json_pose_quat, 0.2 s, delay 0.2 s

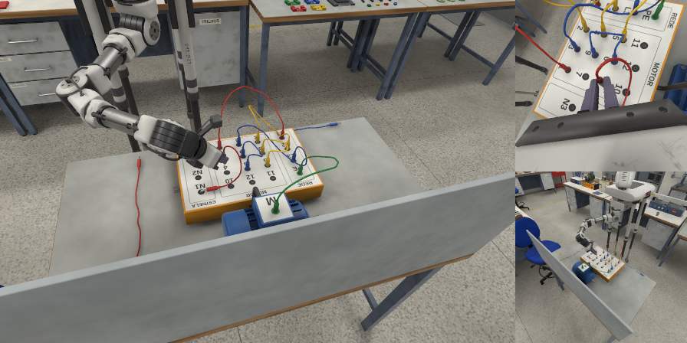R 765 161 132, -34 56 -76, 85 53 2, 11. Base. Camera 1361 56 746, -63 23 -74, 29 96 5
{"arm": {"position": [0.765, 0.161, 0.132], "rotation": [0.302, -0.452, -0.821, -0.177], "gripper": 0.011}, "base": [0.000, 0.000, 0.000]}

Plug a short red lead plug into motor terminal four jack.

{"arm": {"position": [0.767, 0.162, 0.118], "rotation": [0.301, -0.454, -0.819, -0.180], "gripper": 0.000}}
